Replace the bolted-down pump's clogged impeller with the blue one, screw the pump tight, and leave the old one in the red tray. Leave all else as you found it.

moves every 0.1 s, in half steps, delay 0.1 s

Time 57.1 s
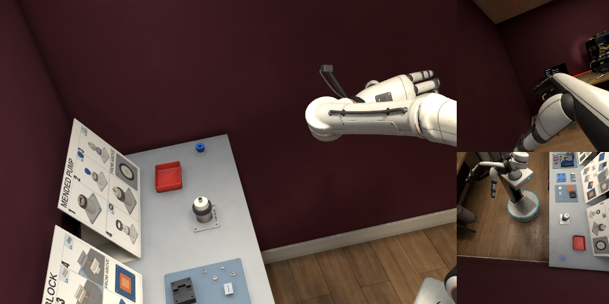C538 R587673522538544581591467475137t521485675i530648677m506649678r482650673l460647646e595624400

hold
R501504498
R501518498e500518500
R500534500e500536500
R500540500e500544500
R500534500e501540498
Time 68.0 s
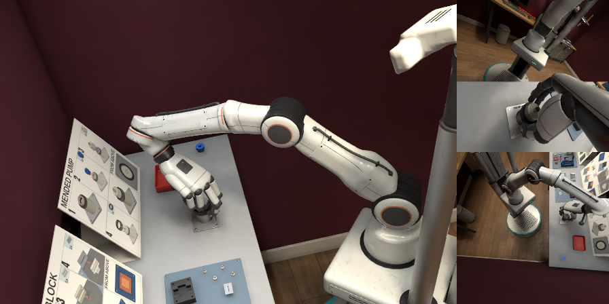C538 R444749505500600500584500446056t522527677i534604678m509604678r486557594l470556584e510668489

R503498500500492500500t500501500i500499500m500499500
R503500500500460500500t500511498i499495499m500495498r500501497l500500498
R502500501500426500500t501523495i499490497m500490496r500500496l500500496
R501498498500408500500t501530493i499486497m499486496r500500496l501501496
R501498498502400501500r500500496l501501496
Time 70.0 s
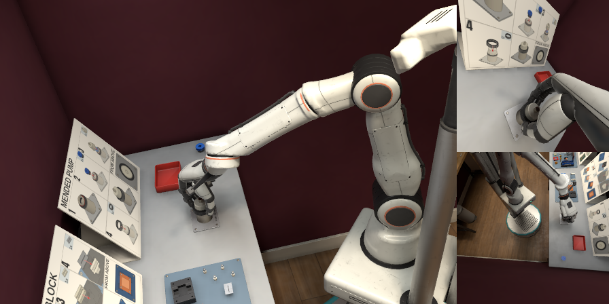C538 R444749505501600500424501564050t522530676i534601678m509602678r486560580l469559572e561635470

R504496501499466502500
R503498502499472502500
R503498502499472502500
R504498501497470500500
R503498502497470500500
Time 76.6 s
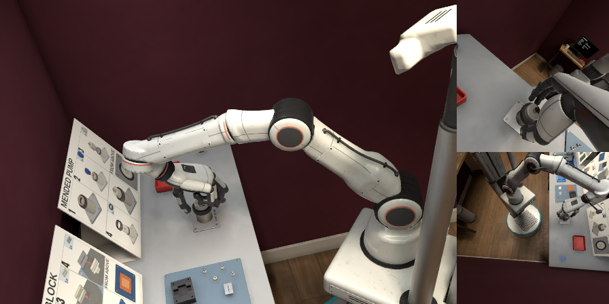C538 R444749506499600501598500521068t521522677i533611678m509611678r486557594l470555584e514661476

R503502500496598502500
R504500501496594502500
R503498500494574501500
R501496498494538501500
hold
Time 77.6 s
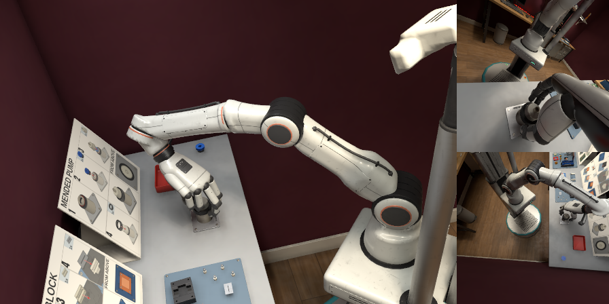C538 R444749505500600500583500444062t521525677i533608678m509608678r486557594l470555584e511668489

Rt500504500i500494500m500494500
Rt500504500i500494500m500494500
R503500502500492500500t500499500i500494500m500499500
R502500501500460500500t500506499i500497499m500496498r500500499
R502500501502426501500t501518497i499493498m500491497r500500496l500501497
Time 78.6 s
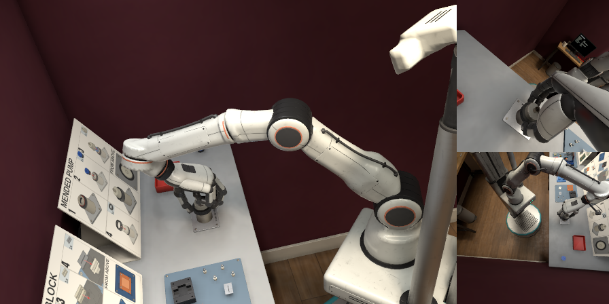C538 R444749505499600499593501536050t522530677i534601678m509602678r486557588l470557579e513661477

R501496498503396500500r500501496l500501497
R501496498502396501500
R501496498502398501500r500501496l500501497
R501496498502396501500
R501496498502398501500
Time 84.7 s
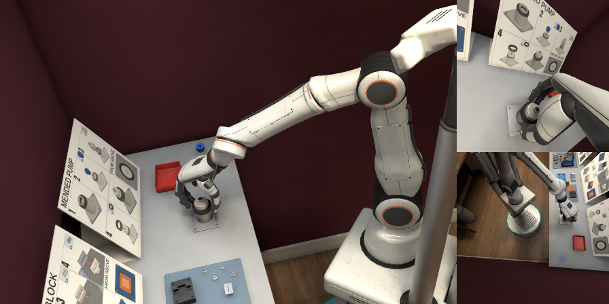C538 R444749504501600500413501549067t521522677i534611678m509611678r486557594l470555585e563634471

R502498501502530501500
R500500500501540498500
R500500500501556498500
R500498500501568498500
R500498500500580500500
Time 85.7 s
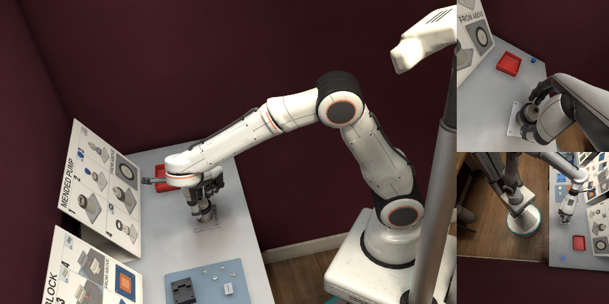C538 R443748505499600500523500597067t521522677i534611678m509611678r486557594l470555585e539642469

R503504500497600498500
R503504500497600498500
R504502501497600498500
R503502500496600499500
R503502500496602499500
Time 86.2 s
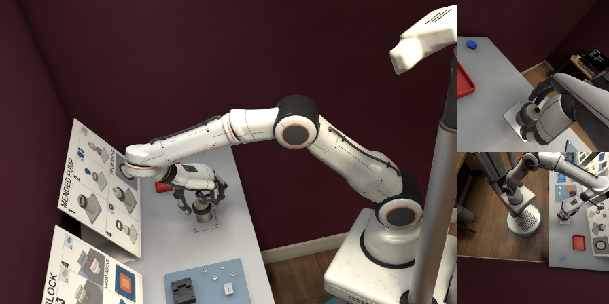C538 R443748506499600501596500529067t521522677i534611678m509611678r486557594l470555585e514661476

R504502498496602499500
R506502499496598502500
R504500501496594502500
R503498500494574501500
R501498498494538501500
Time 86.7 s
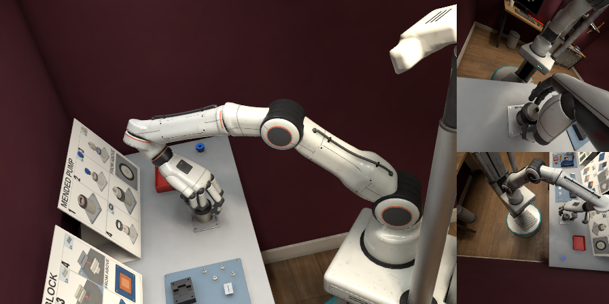C538 R444749506501600502584500445067t521522677i534611678m509611678r486557594l470555585e510668488

hold
hold
hold
Rt500505500i500495500m500494500
R504498501499498502500
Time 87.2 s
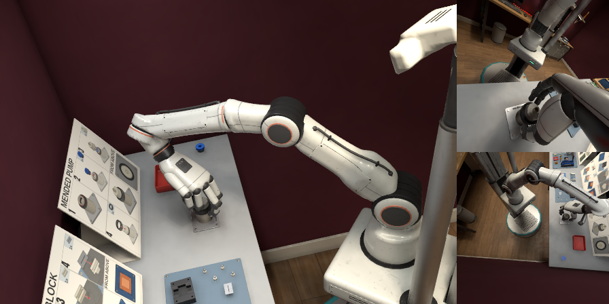C538 R444749505500600500581500442067t521522677i534610678m509610678r486557594l470555585e511668489

Rt500505500i500494500m500494500
R502498501t500504500i500494500m500494500
Rt500504500i500494500m500494500
R502500501500492500500t500499500i500494500m500499499
R502500501502460501500t500505499i499497499m500496498r500500499
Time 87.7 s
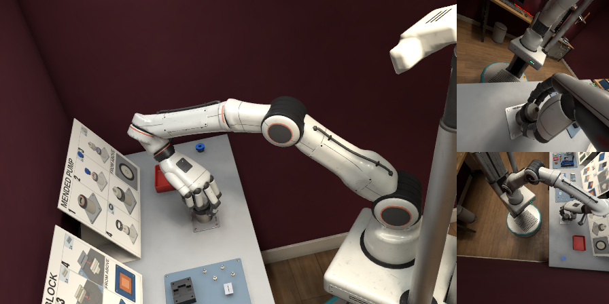C538 R444748505500600500582500443053t521528677i534602678m509603679r486557594l470555585e511667489

R500500500502428501500t501517497i499493498m500491497r500501496l500501497
R500498500500410500500t502528494i498488497m500485496r500500496l501500496
R501498498500402500500t502529493i498486497m499484495r500500496l501501496
R501496498503398500500t502530493i498485497m499483495r500500496l501501496
R501496498503396500500r500500496
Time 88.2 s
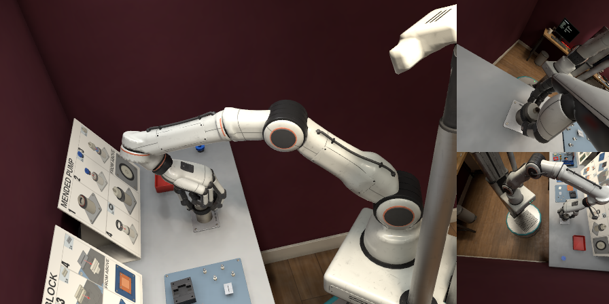C538 R444749505499600498599501513050t522530676i534601678m508602678r486557589l470556580e511665481

R501496498503396500500t501530493r500501496l500501497
R501496498503396500500r500501496l500501497
R501496498502396501500
R502496497502396501500m500485496r500501496l500501497
R502496497502396501500
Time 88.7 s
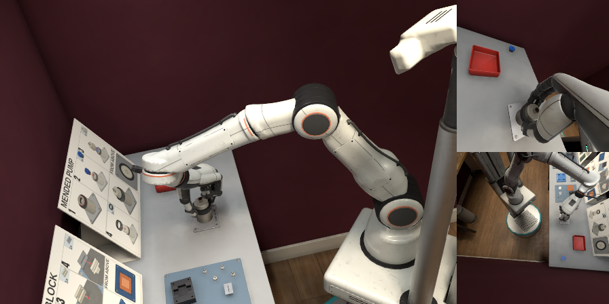C538 R443749505501600499536501593050t522530677i533600678m508601678r486558583l469558575e532646469

R502496497502398501500
R504496498502400501500t500530492r499502498l500501499
R504496498500400503500
R504496498500410503500
R506496499500426503500
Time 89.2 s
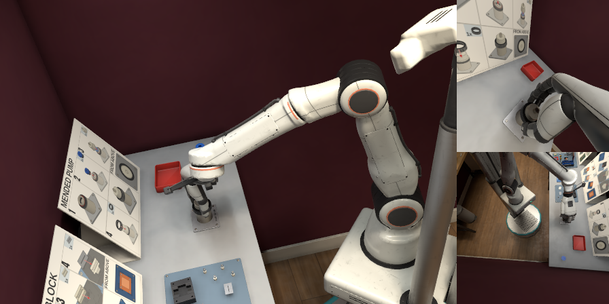C538 R443749505502600500454501589050t522530676i534600678m508601678r486560580l469560573e551637469

R506498499499434502500
R506498499499444502500
R506496499498456503500
R504498501499466502500
R504498501499470502500
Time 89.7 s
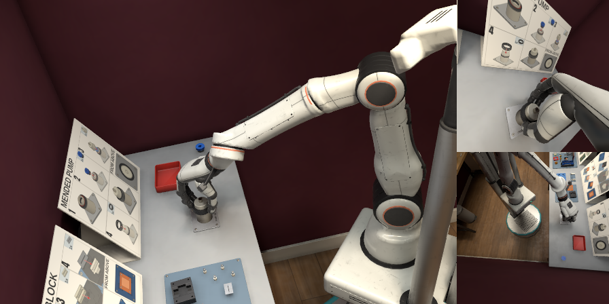C538 R443749505501600501414501551050t521530676i534600678m508602678r486560580l469560573e562635471

R504498501497470500500
R504498501497470500500
R504498501500470500500
R504498501500470500500
R504498501497470500500
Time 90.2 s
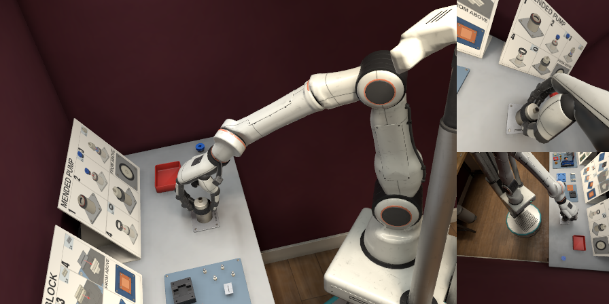C538 R444749504501600501403501525050t521530676i534600678m508602678r486560580l469560573e563635472

R504498501497470500500
R504498501498468499500
R504498501500468500500
R504498501499470502500
R503498502497468500500
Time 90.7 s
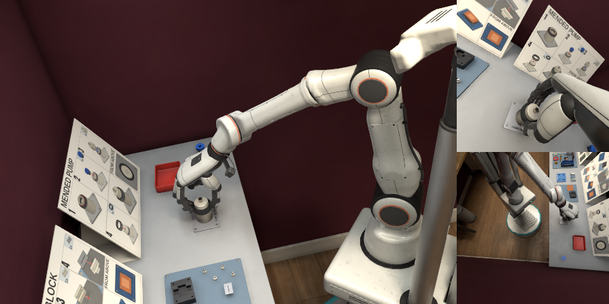C538 R444748504500600501400500496050t521530676i534601678m508602679r486560580l469560573e560635474

R503498502498456499500
R503498502498446499500
R503498502498440499500
R503498502498430499500
R503498502498418499500
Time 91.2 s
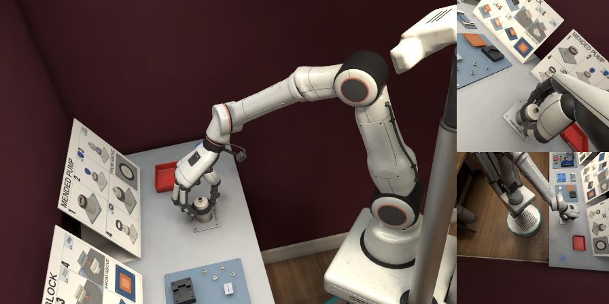C538 R444748505500600501415501447050t521530676i534600678m508602679r486560580l469560573e551638482

R503498502498408499500
R503498502498400499500
R502498504500418497500
R500498503498458496500
R502498501
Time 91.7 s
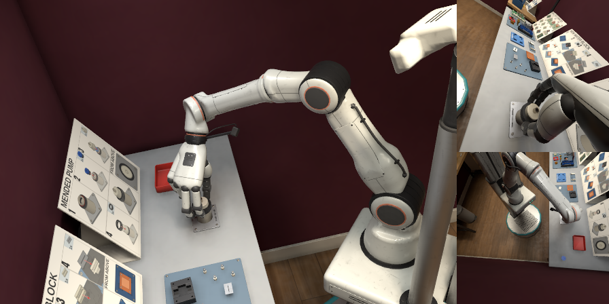C538 R444748505499600501471500404050t521530676i534600678m508602679r486560580l469560573e534648491

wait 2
Rt500516497i499492498m500491497
Rt500502500i500499500m500499500
R502498501502502501500t500499500i500501500m500501500
R502498501502504501500t500499500i500501500m500501500
R503498500500512500500t500498500i500502500m500502500
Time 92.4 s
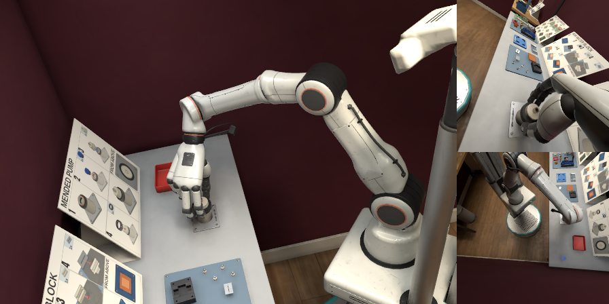C538 R444748505500600500471500404053t521529677i534602678m508603679r486560580l469560573e534648491

R502498501500526500500t500498500i500502500m500502500
R503496500500556500500t500493500i499508500m500507500r500498503l500499502
R503494500500584500500t500495500m500506499r500497509l501497507
R504494498500592503500i500505500m501504499r500498508l501498504
R502494497502590504500l501498506
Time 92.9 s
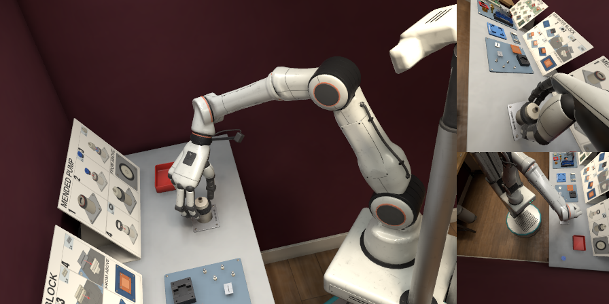C538 R444748505502600500435501424066t521523677i533610678m508610679r486558584l469558576e543643487

R502494497502576504500r500500503l501499506
R501494498502562504500r500500503
R501496498502552501500r500500503
R501498498502550501500r500500503
R502498497502544501500
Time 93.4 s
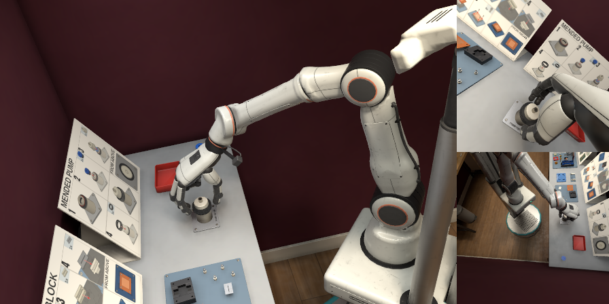C538 R444748505501600500402501482068t521522677i534611678m509611678r486557591l470556584e558636477

R502498497502536501500r500500502
R501498498503530500500
R500498500503530500500l500499501
R503498500502530501500
R503498500502530501500
